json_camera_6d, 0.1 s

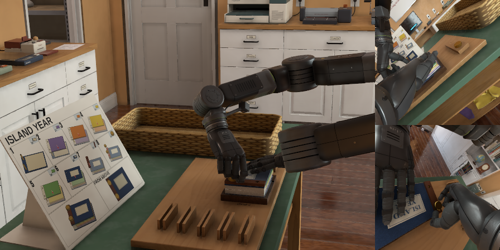R 120 147 1542, 3 96 29, 43 25 -87, 19, tips 16 23 107, 17 71 108, 7 44 74, -10 40 66, -21 39 60. L 257 168 1619, -23 88 41, 85 39 -36, 30, tips 55 -104 75, 26 -143 97, 4 -153 102, -18 -145 97, -40 -121 88. Base. Camera 667, -3 -96 -29
{"right": {"position": [0.120, 0.147, 1.542], "rotation": [0.901, -0.152, 0.407, 0.433, 0.250, -0.866], "gripper": 0.019, "thumb": [0.016, 0.023, 0.107], "index": [0.017, 0.071, 0.108], "middle": [0.007, 0.044, 0.074], "ring": [-0.010, 0.040, 0.066], "little": [-0.021, 0.039, 0.060]}, "left": {"position": [0.257, 0.168, 1.619], "rotation": [0.476, -0.270, 0.837, 0.850, 0.388, -0.358], "gripper": 0.030, "thumb": [0.055, -0.104, 0.075], "index": [0.026, -0.143, 0.097], "middle": [0.004, -0.153, 0.102], "ring": [-0.018, -0.145, 0.097], "little": [-0.040, -0.121, 0.088]}, "base": [0.000, 0.000, 0.000]}

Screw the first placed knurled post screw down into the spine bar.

{"right": {"position": [0.120, 0.147, 1.542], "rotation": [0.901, -0.152, 0.405, 0.432, 0.251, -0.866], "gripper": 0.012, "thumb": [0.017, 0.028, 0.107], "index": [0.018, 0.066, 0.108], "middle": [0.007, 0.044, 0.074], "ring": [-0.010, 0.040, 0.066], "little": [-0.021, 0.040, 0.059]}, "left": {"position": [0.258, 0.170, 1.619], "rotation": [0.476, -0.271, 0.837, 0.853, 0.374, -0.364], "gripper": 0.026, "thumb": [0.056, -0.104, 0.075], "index": [0.026, -0.143, 0.097], "middle": [0.004, -0.147, 0.109], "ring": [-0.018, -0.145, 0.097], "little": [-0.040, -0.122, 0.085]}, "base": [0.000, 0.000, 0.000]}
